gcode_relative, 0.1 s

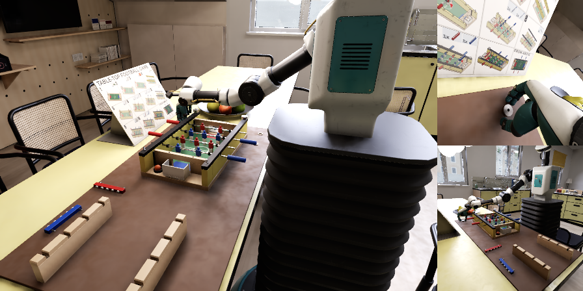R 642 -412 774, 0 0 -100, 71 -70 0, 34, tips 15 22 124, 24 71 125, 7 71 126, -10 40 66, -21 39 60. Base. Camera 77 760 1286, 28 -85 -45, -95 -31 0

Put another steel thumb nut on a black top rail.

G91 G1 X0.0 Y0.0 Z0.0 A0.0 B0.0 C0.0 S24.6
